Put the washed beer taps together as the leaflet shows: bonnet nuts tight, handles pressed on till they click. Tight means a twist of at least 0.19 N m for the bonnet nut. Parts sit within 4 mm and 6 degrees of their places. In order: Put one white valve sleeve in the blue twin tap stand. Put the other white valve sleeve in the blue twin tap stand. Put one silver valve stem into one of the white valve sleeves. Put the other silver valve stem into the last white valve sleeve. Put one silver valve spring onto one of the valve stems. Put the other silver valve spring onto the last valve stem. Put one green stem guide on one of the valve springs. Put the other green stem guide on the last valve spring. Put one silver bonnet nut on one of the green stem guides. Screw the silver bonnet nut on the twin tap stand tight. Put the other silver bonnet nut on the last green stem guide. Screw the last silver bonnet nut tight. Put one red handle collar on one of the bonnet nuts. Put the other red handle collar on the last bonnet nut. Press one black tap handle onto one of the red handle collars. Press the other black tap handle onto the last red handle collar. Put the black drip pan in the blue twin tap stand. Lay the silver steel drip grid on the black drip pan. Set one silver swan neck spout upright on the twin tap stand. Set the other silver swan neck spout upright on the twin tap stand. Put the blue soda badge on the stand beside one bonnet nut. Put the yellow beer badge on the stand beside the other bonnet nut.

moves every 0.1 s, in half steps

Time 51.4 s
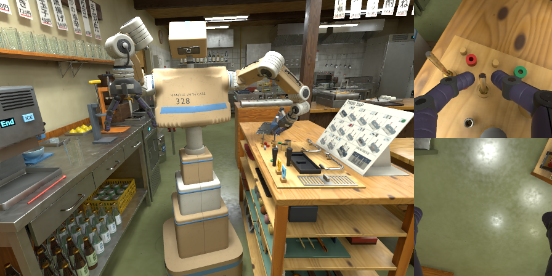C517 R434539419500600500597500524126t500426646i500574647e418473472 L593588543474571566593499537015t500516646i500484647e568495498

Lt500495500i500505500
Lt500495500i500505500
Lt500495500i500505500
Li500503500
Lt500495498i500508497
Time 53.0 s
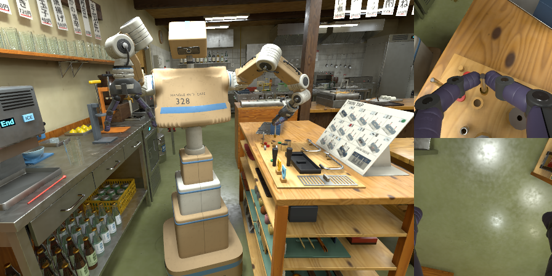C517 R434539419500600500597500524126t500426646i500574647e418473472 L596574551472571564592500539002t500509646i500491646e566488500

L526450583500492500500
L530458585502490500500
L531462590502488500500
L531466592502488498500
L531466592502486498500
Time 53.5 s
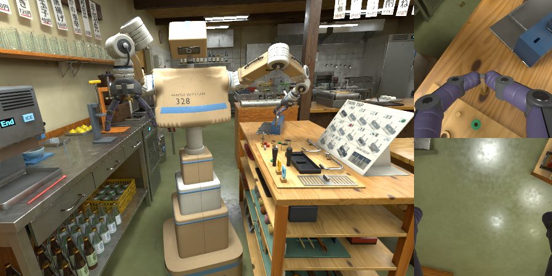C517 R434539419500600500597500524126t500426646i500574647e418473472 L604563575465571561587500549002t500509646i500491646e578486506

L531466590500486500500
L529468589500486500500
L529466589502486498500
L531466590502488498500
L529468589500490498500
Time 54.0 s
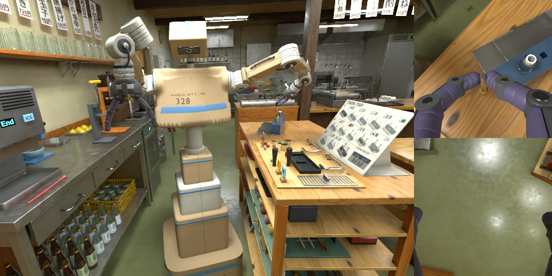C517 R434539419500600500597500524126t500426646i500574647e418473472 L613555599457571555579500561002t500509646i500491646e596486522

L528468593500488498500
L530474594502490500500
L529482589502494500500
L522496572500496498500
L516510552
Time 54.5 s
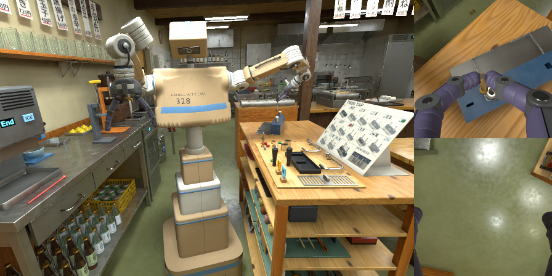C517 R434539419500600500597500524126t500426646i500574647e418473472 L621552622453571552574501567002t500509646i500491646e608485544

L509518528
L502520511
hold
L498502502
L498498502
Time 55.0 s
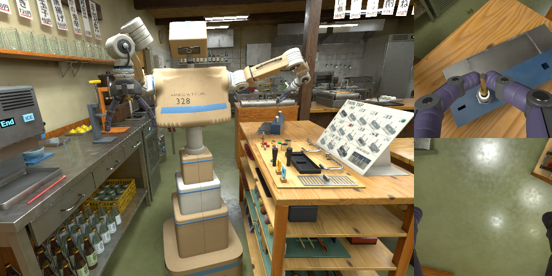C517 R434539419500600500597500524126t500426646i500574647e418473472 L622555624453571552575500567002t500509646i500491646e610488548

hold
L498498502
L498508500
L498518500
L498520502
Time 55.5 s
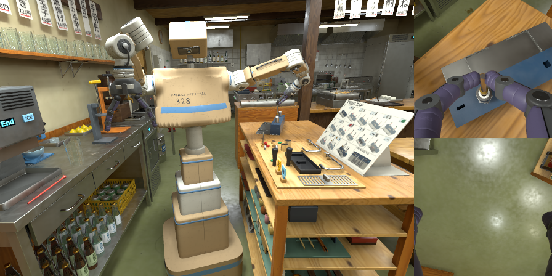C517 R434539419500600500597500524126t500426646i500574647e418473472 L622558624453571552575500567002t500509646i500491646e611489547

L498518502
L498520502
L498524502
L498530502
L498530502
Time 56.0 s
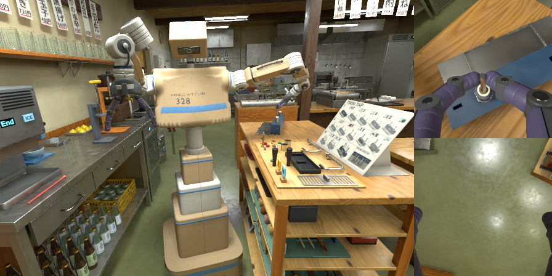C517 R434539419500600500597500524126t500426646i500574647e418473472 L622566624453571552574500567002t500509646i500491646e612493548

L498524502
L498516502
hold
hold
hold
hold
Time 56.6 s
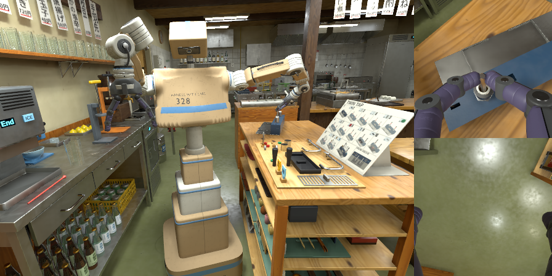C517 R434539419500600500597500524126t500426646i500574647e418473472 L622569624454571552575500567002t500509646i500491646e613495549

L498498502t500490495i500513494
Lt500497499i500505499
Lt500501500i500499500
Lt500503500i500497500
Lt500505499i500495499
Lt500508500i500492500
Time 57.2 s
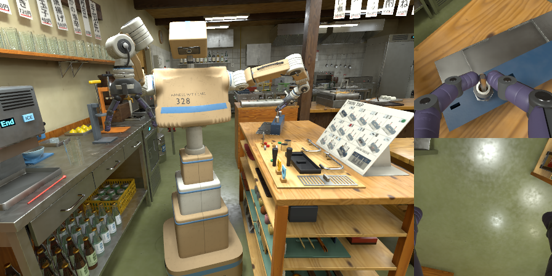C517 R434539419500600500597500524126t500426646i500574647e418473472 L622569624454571552575500567009t500513646i500488646e613495549

Li500494500
hold
Lt500501500
hold
hold
L496474501
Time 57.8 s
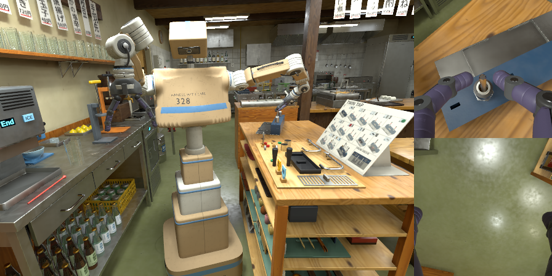C517 R434539419500600500597500524126t500426646i500574647e418473472 L622569624453571552575500567021t500519646i500482646e613495549

L493452496
L480448469
L465456442
L454474424
L449496416
